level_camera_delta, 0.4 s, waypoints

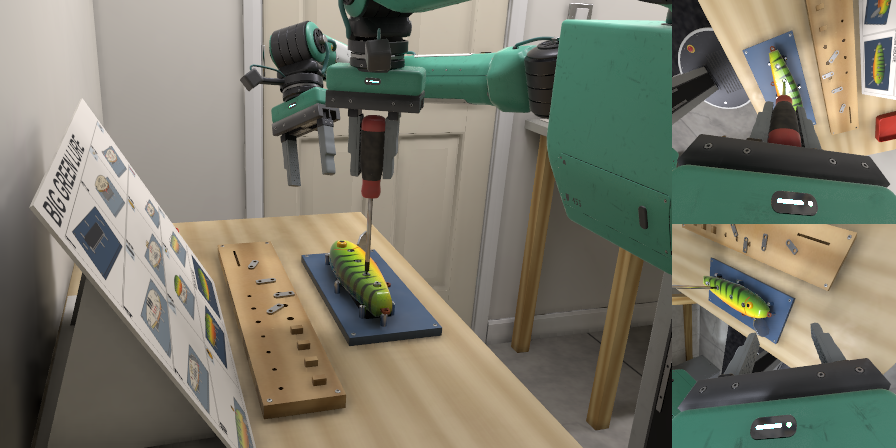R -31 276 992, 13 87 -48, -68 43 59, 70. L 51 207 783, 0 100 0, -97 0 23, 29. Base. Camera 387, 1 34 94, 100 -3 0

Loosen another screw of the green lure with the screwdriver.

R500500499 L502497499500598501490 B500501500
